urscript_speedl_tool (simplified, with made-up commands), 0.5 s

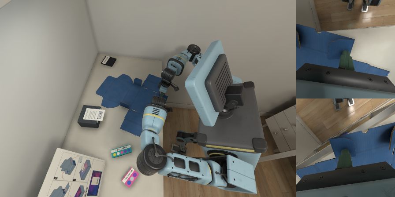R 193 832 573, -3 99 -12, -35 -12 -93, 0. L 132 834 410, 4 99 12, -35 13 -93, 0. Base. Camera 863, 9 83 54, 99 -11 0

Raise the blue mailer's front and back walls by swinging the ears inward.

right: speedl(in_tool([-0.065, -0.084, -0.132, 0.19, 0.04, 0.01]), a=5)
right: rq_move(172)
left: speedl(in_tool([0.039, 0.058, -0.124, -0.22, -0.22, 0.02]), a=5)
left: rq_move(172)
set_base([0.000, 0.000, 0.000])
